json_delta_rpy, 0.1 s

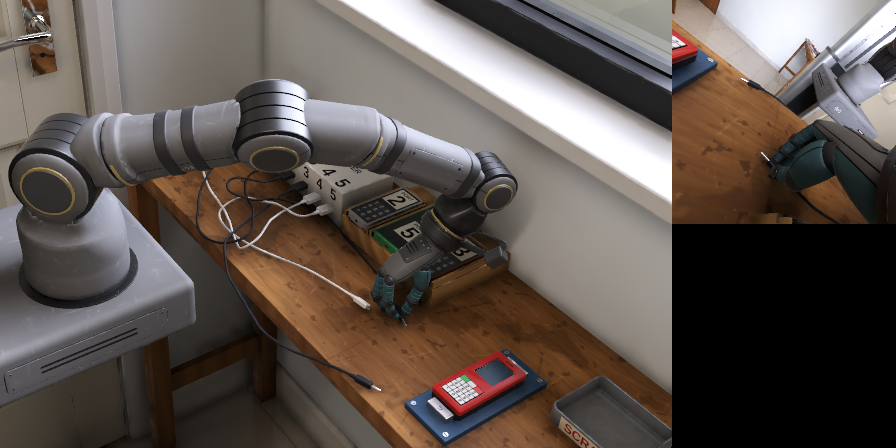R 418 -228 812, 0 0 -100, -94 33 0, 4, tips 12 31 104, 18 47 105, 3 47 105. Base. Camera -267 -941 1689, 50 63 -60, 81 -59 5

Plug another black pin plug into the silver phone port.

{"arm": {"position": {"x": -0.1, "y": -0.1, "z": 7.1}, "rotation": {"roll": 0.0, "pitch": 0.0, "yaw": 0.5}, "grip": 0.00, "thumb": {"thumb_x": 0.0, "thumb_y": 1.7, "thumb_z": -0.9}}}
